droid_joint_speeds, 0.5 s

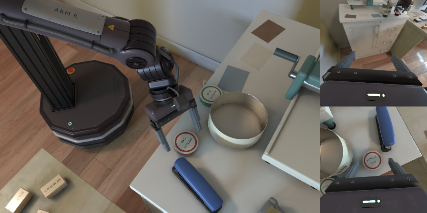R joints 0 75 -22 77 -45 -32 -45, 416 -655 45, 20 -44 -87, -91 -42 0, 89. L joints 16 63 -56 113 -20 6 -139, 406 74 106, 32 -81 -49, -92 -38 3, 110. Torso joints 802. Camera 344 -953 660, 4 54 -84, 98 -17 -6

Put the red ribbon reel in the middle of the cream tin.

[0.10, -0.14, -0.07, -0.17, 0.12, -0.04, -0.17, 0.19, 0.00, 0.00, 0.00, 0.00, 0.00, 0.00, 0.00, 0.00, 0.000]
